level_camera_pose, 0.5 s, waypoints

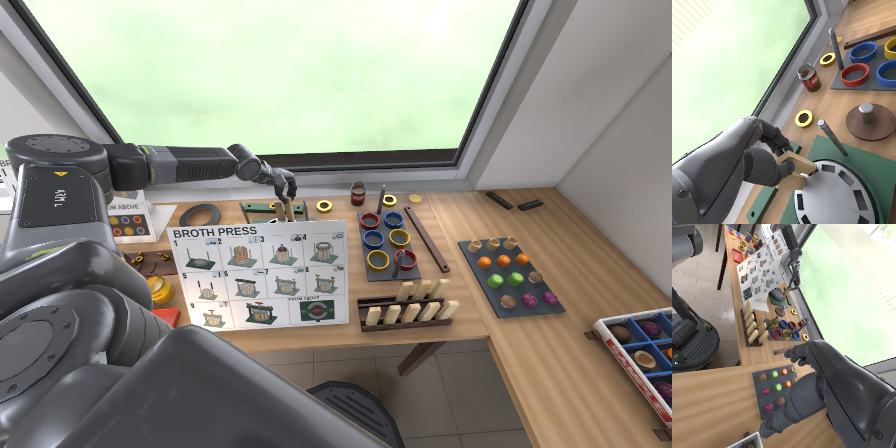R 563 301 144, 0 100 0, -80 0 60, 96, tips 15 -12 123, 21 106 124, 4 106 125, -13 107 122, -28 104 102. L -163 538 591, 0 100 0, -54 0 -84, 7, tips 15 -37 125, 24 -60 125, 6 -59 126, -10 -43 56, -22 -42 51. Base. Head 27 48. Camera 686, 0 75 67, 100 0 0
R641575286500600500420500560096t500500500i500500500m500500500r500500500l500500500 L459634398500600500446500416007t500500500i500500500m500500500r500500500l500500500 B500500500 E500500

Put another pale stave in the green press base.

R640575286500600500421501561096 L459636397500600501442501418000t502485495i499507498m500509496l501501500 E497499
